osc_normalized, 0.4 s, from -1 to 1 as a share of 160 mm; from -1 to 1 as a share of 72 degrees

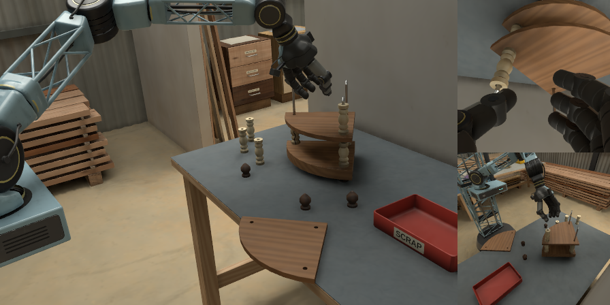R 953 -35 293, 50 -8 -86, 7 100 -5, 42, tips 0 -34 176, 30 32 178, 0 32 178, -30 31 178. Base. Camera 13 -1014 684, 49 78 -39, 82 -57 -10

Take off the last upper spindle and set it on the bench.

[0.041, -0.322, -0.064, 0.026, -0.002, -0.020, 0.44, 0.000, 0.000, 0.000, 0.000, 0.000, 0.000, 0.000, 0.000, 0.000, 0.000, 0.000, 0.000, 0.000, 0.000, 0.000]
